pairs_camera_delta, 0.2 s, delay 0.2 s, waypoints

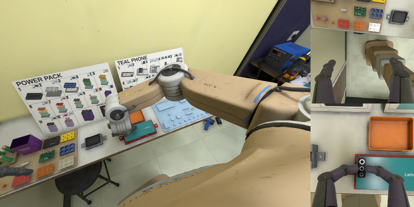R -157 153 650, -15 36 92, 93 -27 25, 13, tips 0 -16 130, 0 14 131. L -423 220 314, 0 65 76, 86 -39 33, 126, tips 0 75 146, 0 -74 147. Base. Head -30 50. Camera 618, 0 -64 -76

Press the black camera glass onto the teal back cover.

R: position x=+0 y=+0 z=+0 grip=+7 thumb thumb_x=+0 thumb_y=-4 thumb_z=+0 index index_x=+0 index_y=+4 index_z=+0 | L: position x=+0 y=+0 z=+0 rotation rx=+0.0 ry=-0.1 rz=+0.1 | base forward=+0 left=+1 turn_left=+0.0
